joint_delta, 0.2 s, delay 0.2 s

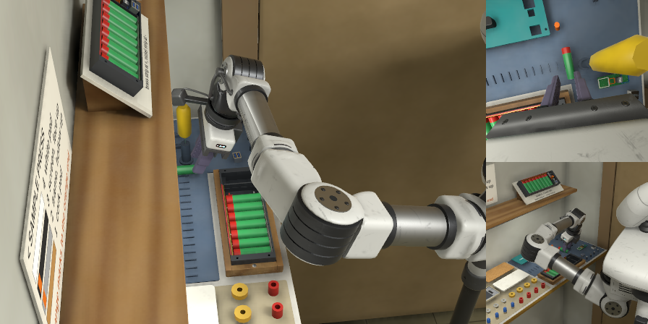R joints -8 110 89 105 91 78 -89, 642 -393 43, 32 -19 -93, -20 -97 12, 28. Torso joints 477. Camera 899 635 1021, -23 -69 -68, -95 32 0

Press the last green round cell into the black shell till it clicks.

R511499514499537481483500
